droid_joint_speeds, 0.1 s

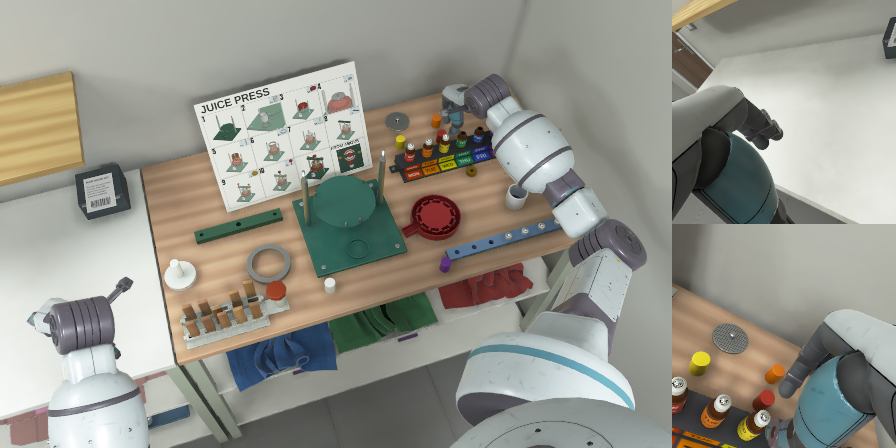R joints -20 57 49 81 44 -66 24, 355 -978 142, 1 0 -100, 57 -82 1, 13, tips 21 34 153, 23 82 155, 9 53 92. L joints 69 13 -48 85 27 -94 45, 808 -34 291, 0 0 -100, -100 0 0, 119, tips 21 14 152, 30 -130 154, 6 -130 154. Torso joints 569. Base. Camera 157 163 1406, 23 -48 -84, -91 -41 -1

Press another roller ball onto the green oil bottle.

[-0.37, -0.13, 0.50, 0.36, 0.08, -0.25, -0.06, 0.89, 0.000, 0.000, 0.000, 0.000, 0.000, 0.000, -0.010, 0.008, 0.004, -0.02, 0.00, -0.01, -0.02, 0.00, 0.01, 0.00, 0.00, 0.000, 0.000, 0.000, 0.000, 0.000, 0.000, 0.000, 0.000, 0.000, 0.005, 0.000, 0.000, 0.00]
